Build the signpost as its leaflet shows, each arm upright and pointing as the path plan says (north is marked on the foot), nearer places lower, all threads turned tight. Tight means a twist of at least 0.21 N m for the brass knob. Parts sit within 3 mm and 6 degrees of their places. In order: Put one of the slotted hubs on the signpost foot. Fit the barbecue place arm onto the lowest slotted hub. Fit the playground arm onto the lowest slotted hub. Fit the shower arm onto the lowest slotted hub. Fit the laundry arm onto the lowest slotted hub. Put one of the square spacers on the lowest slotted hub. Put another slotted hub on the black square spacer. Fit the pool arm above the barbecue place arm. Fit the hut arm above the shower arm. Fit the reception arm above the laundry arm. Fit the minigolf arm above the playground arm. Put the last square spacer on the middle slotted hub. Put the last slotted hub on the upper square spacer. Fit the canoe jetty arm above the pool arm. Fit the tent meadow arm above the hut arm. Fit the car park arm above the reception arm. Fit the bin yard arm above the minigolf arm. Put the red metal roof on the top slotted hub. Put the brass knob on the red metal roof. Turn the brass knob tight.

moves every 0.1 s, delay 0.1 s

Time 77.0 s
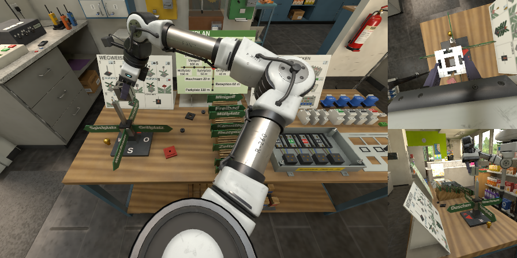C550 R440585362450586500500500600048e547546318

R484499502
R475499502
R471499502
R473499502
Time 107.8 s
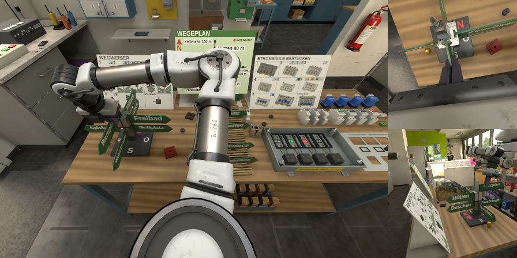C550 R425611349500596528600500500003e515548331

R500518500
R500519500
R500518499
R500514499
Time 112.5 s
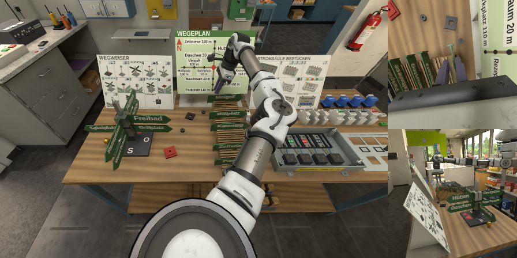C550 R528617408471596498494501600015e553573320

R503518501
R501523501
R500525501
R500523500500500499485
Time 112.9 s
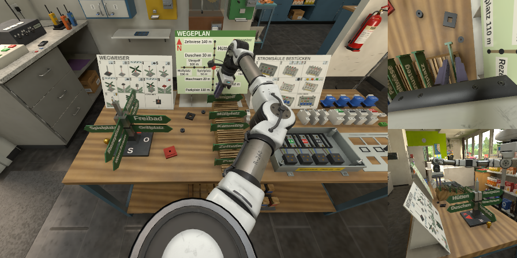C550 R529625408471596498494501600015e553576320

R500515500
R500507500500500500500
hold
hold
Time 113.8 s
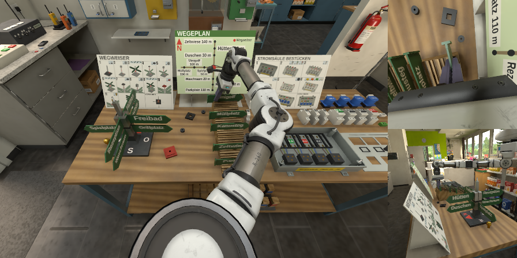C550 R529630408471596498494501600003e553579320

R492476501500508499500
R482472503500516498500
R470470504500523497500
R461471504500527497500
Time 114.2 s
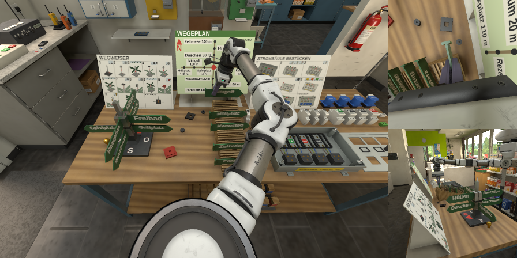C550 R525621409472596501505501600003e554575320

R456472504500528497500
R454473504500528497500
R453474503499529498500e481484511
R453476502499530498500
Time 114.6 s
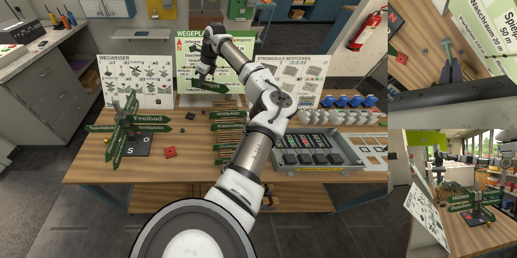C550 R506608411480597511548500588003e550567321

R453478501499530498500
R453480499499530499500
R453482498499530499500
R454484497499530500500
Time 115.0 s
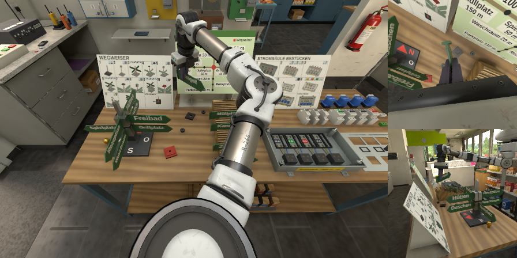C550 R486599411489598515581500559003e541560326

R453486496499531500500
R453488495500531500500
R453490494500531500500
R454492492500532500500
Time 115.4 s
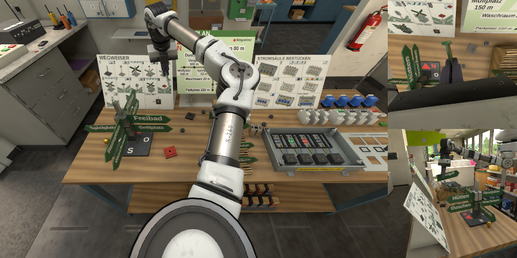C550 R467594409497598518598500519003e527554330

R454494491500532500500
R455495489501532500500
R456498486501532500500
R456499483501532500500
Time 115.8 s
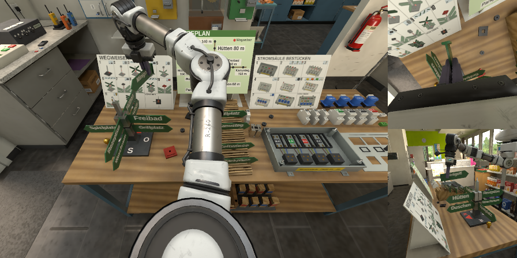C550 R448592405505598517596499473003e510550333

R457502479501531500500
R459504476502531500500
R461507472502531500500
R463509468501531499500
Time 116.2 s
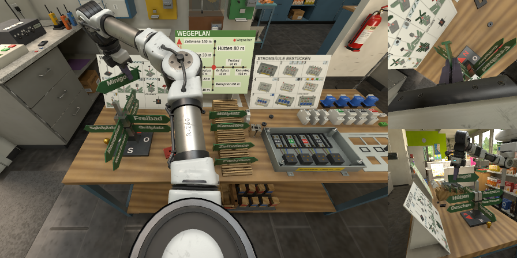C550 R430593397513598515575500434003e494549333

R465513464501530498500
R467515461501529498500
R470517459501529498500
R473518459501529498500
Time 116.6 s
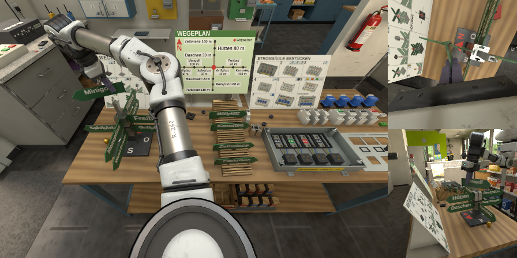C550 R417597383521597510545500411003e482550332

R479519461501526497500
R486519466500523497500e488502497
R497517477500516499500e500499500
R505512488500509500500e508499502
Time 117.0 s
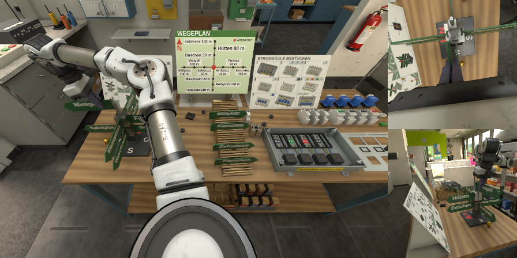C550 R408605367528596502509500400003e475552330

R507506495
hold
hold
hold
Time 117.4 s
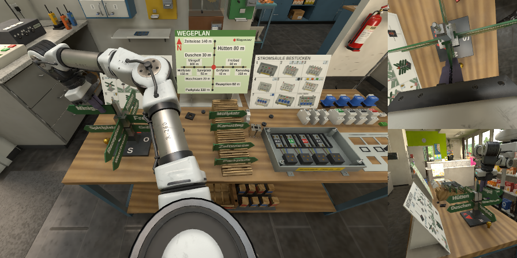C550 R410608364528596500501500400003e478552331

R499499501499500502500
R498498501499500504500
hold
R499499500500500502500
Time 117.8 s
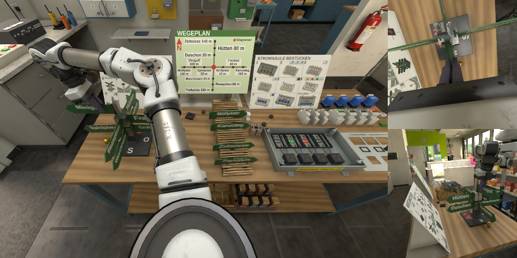C550 R410608364525597499501499400003e478552331

R499501500
R500502500
R500503500
R500503500
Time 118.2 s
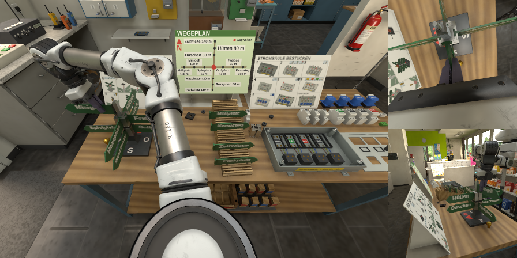C550 R409608364524597499501499400003e479552331

R500504500
R500505500
hold
hold
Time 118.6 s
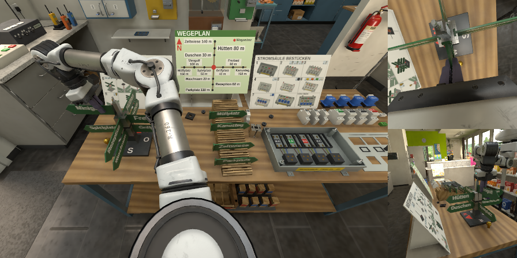C550 R409609364524597500501499400003e479552332

R500501500
R500498500
hold
R500498500
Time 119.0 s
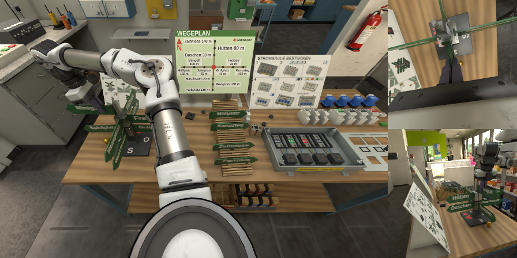C550 R409609364524597499501499400003e479552332

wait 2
R500499500
hold
R500500500
R500503500
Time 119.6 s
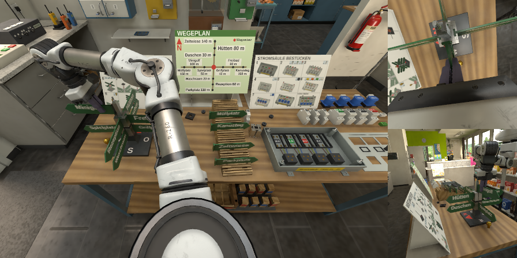C550 R409608364524597499501499400003e479552332

R500505500
R501505500
hold
hold
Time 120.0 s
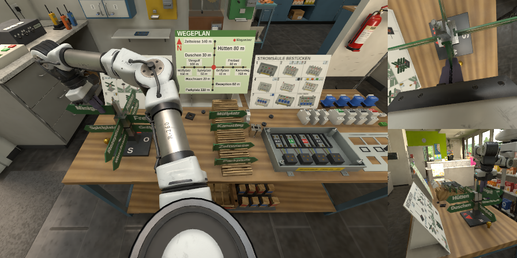C550 R409609364524597500501499400003e479552332

R500501500
R500498500
hold
hold
R500499500
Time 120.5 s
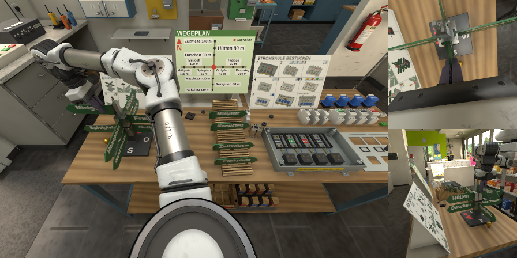C550 R409609364524597499501499400003e479552332

hold
R500499500500500499500
R500499500500500498500
R501499500500500496500
hold
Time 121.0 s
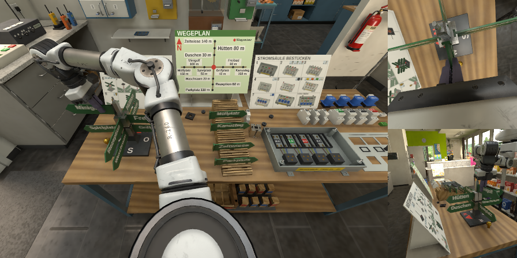C550 R409608364525597499501499400003e479552331

hold
R500500500
R500501500
R500503500
R500504500
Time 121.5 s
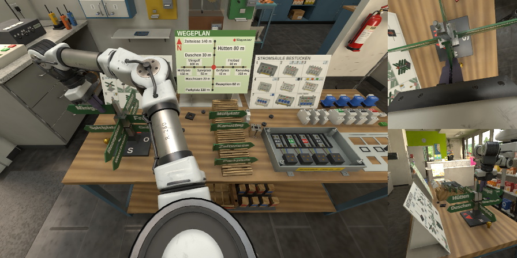C550 R410608364528596499501499400003e477552331

R500504500
R500504500
R500503500
hold
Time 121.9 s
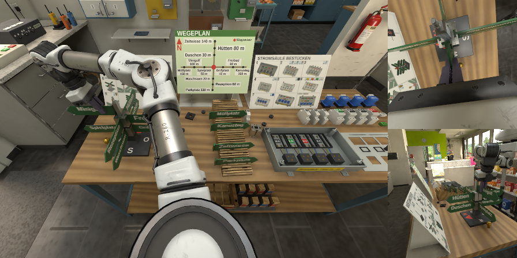C550 R410610364528596499501499400003e477553331

hold
hold
R500506500
R500513500
R500518500
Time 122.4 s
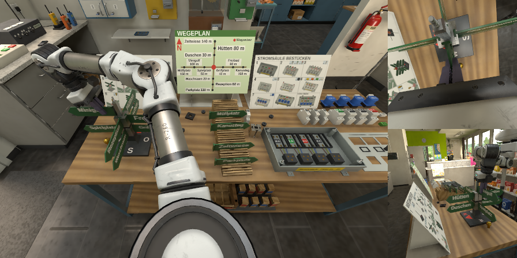C550 R410611364528596499501499400003e477553331

R500519500
R500517500
R500515500
R500511500
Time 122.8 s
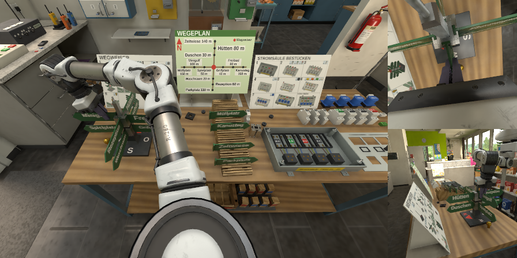C550 R410620364528596499501499400003e478557332

R500507500500500500512
hold
hold
hold
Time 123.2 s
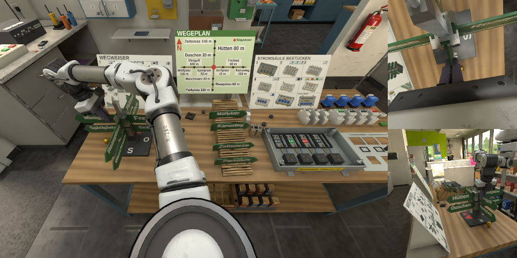C550 R410622364528596499501499400003e478558333

hold
hold
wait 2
R498493500
R495484500
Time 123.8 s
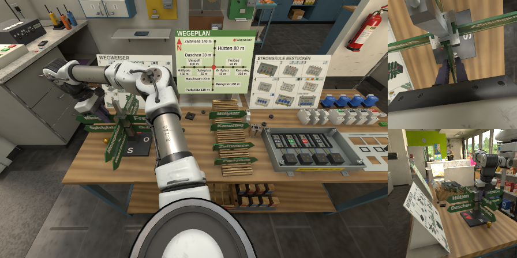C550 R410622364528596499501499400015e478558333

R491470500
R489461501500500500540
R494461508500499500540
R502468518500497499540
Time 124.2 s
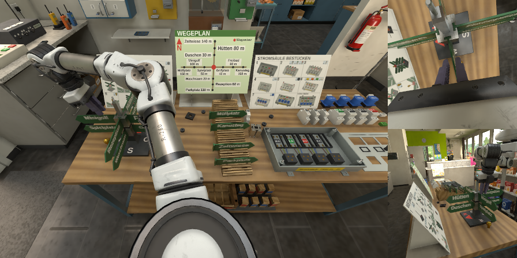C550 R406609365528596499501499400015e474554331

R514479532500493499540
R525488542500490498540
R537499544501487497535
R545507538501483497500
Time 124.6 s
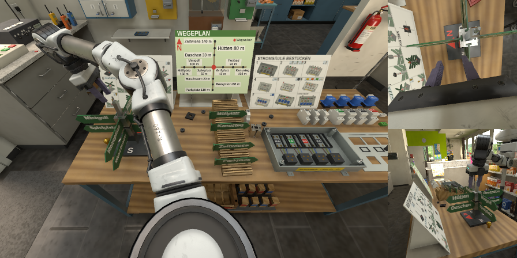C550 R413601379529596502512499401051e472551329

R551514530501480497500
R554517524502479497500
R554520519502479496500
R554522516502479496500
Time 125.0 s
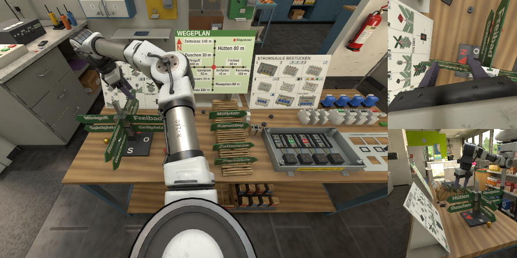C550 R435607390531594513539500408064e488550333

R553525515502480496500
R553527515502480496500
R551529514502481496500
R551531514503481497500
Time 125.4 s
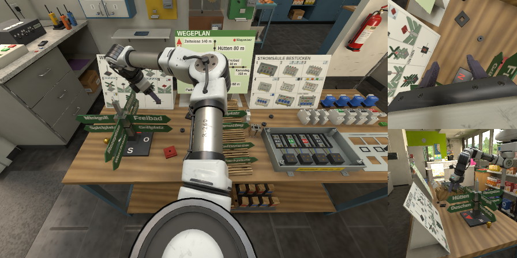C550 R457618396531592525565499424064e511550333

R550532514504481497500
R550534513504482497500
R547535513504483497500
R546536513504483497500
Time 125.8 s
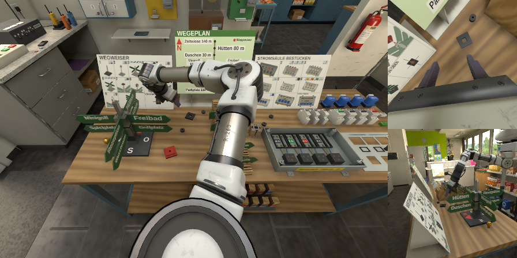C550 R477632402526589537583500444064e530553329

R542536512504484497500
R536534510503487498500
R524527507502491499500
R513519505
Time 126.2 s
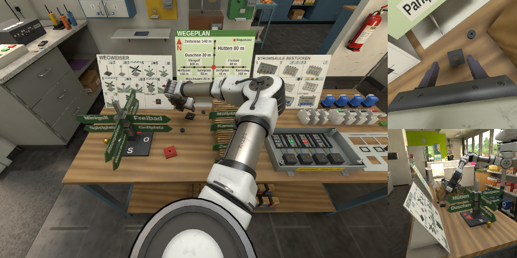C550 R493646406520586546593499462064e543559324

R504510502501499500500
hold
hold
hold
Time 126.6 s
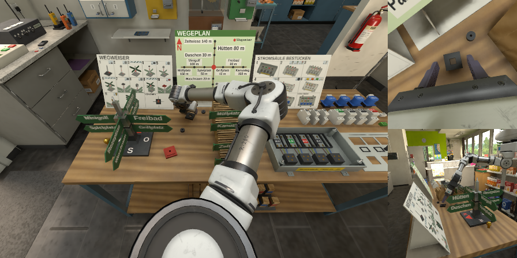C550 R495650407519586548593500464064e546562324

hold
R499504501
R498509501
R499515502
R500518502
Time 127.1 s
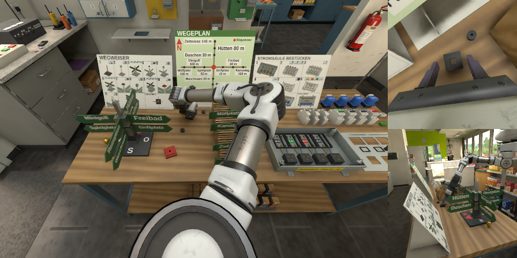C550 R495652407519586548593499464064e545563324

R501519502
R501517503500500500460
R501511502500500500460
R500504501501500500460
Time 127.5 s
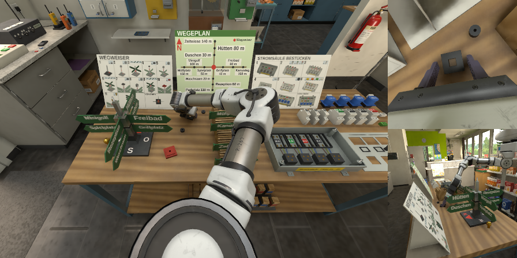C550 R495660408519586548593500464064e544568326

R500501500
hold
R500500500500500500460
R500500500500500500490
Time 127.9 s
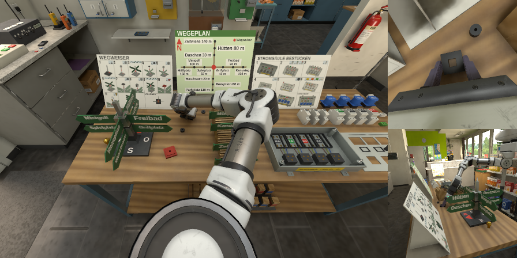C550 R495660408519585548593500464047e544569326

R500500500500500500490
R500500500500500500490
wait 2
R500493499
R498483497
R493468492499499500500
R487457486
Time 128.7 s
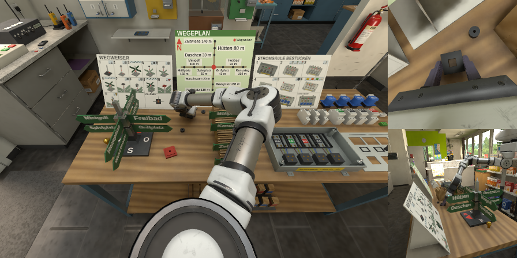C550 R495656407519585548593500464047e545567325

R479451480499498500500
R473449475499497500500
R469450471499497500500
R467452468499496500500e499479494
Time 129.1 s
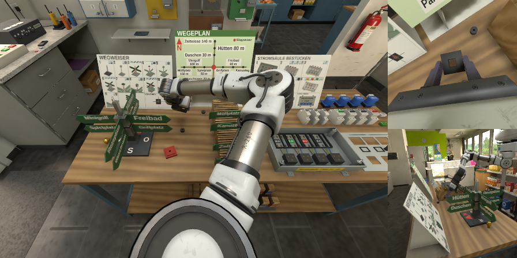C550 R486635399517586548595500467047e545555322

R465456466500495500500e502491496
R465459464500493500500e501498499
R463461462500492500500e496494500
R462464460500491500500e495500503
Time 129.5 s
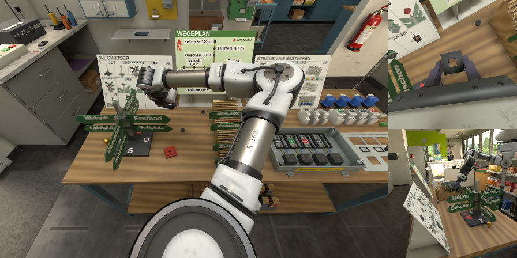C550 R471617384513586550597500476047e545550320

R461466459501490500500e491500505
R460469458501489500500e486495506
R458470458501489500500e480499510
R456470459501490500500e474498512
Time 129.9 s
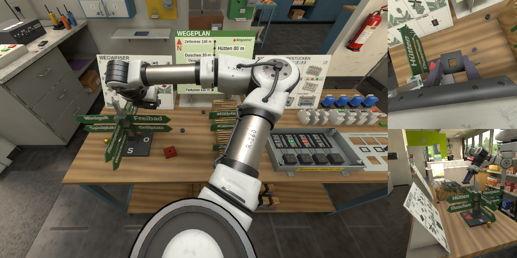C550 R455603367505585552600500490047e542548322

R454471463501491500500e465492512
R451472468501493500500e458483510
R449476478501496500500
R452481488501500500500
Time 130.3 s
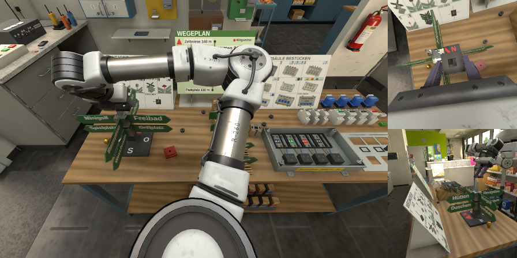C550 R436590353499584554600500502047e528544326

R463488497501501500500
R477493502
R490497502501500501500
hold
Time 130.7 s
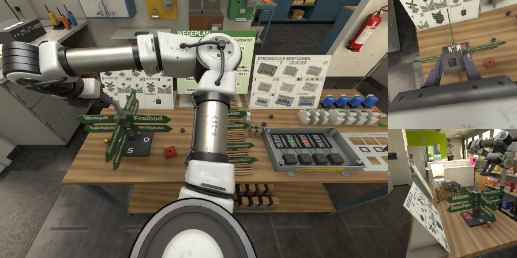C550 R422586352500583555600499501047e512540329

hold
hold
R501501506
R502501513
R504501520499500500500
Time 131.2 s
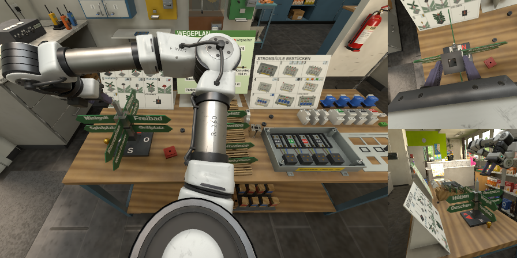C550 R422586353500583556600500501047e512540329

R505501523
R505501522
R504501517
R502503511500500500500
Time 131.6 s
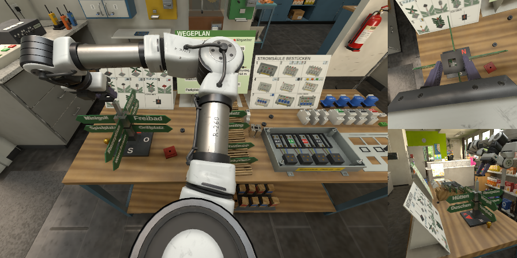C550 R424587361500584555600500501047e514542329

R501507505
R500510502
R500513500
R500515500
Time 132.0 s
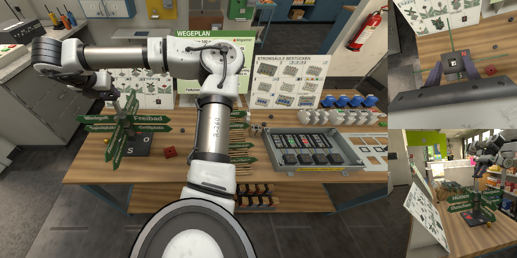C550 R425589365500584555600500501047e515543330

R500517500
R500521500
R500525499
R500528500
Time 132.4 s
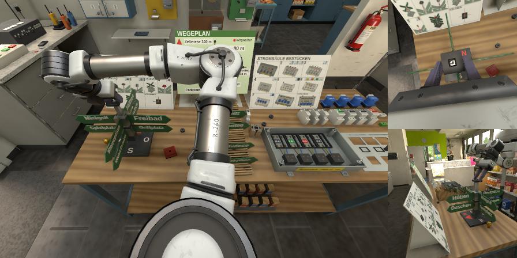C550 R425596364500584555600500501047e515546331

R500527500
R500524500
R500519500
R500514500
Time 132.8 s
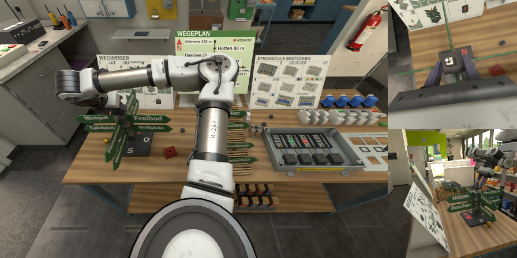C550 R425607364500584555600500501047e515551333

R500510500
R500505500
hold
hold
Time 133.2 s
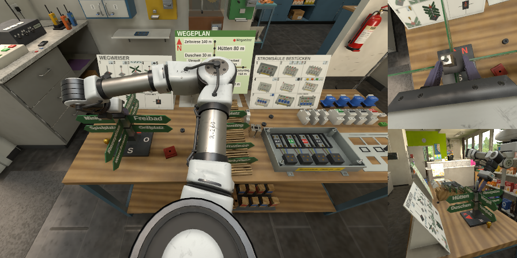C550 R425612364500584555600500501047e514553333

R500501500500500500514
hold
hold
hold
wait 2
